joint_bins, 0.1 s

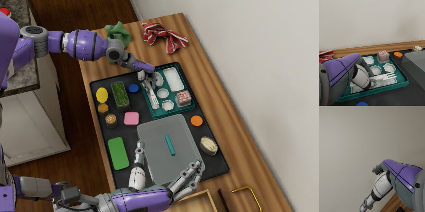R joints 68 68 -6 139 -128 67 -53, 461 -208 1378, 65 75 -13, 76 -64 7, 96, tips 15 -12 123, 21 106 124, 4 106 125, -13 107 122. L joints 66 58 -59 82 84 -34 26, 580 275 910, 4 -51 -86, -100 -8 0, 1, tips 16 -36 124, 16 -59 125, 7 -45 63, -11 -43 56. Torso joints 478. Base. Camera 361 -394 1897, 20 49 -85, 95 -32 4

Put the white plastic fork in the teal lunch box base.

128 128 128 128 128 128 128 255 128 128 128 128 128 128 128 128 128 128 128 128 128 128 128 128 128 128 128 0 128 130 129 127 126 129 128 128 128 128 128 128 128 128 128 128
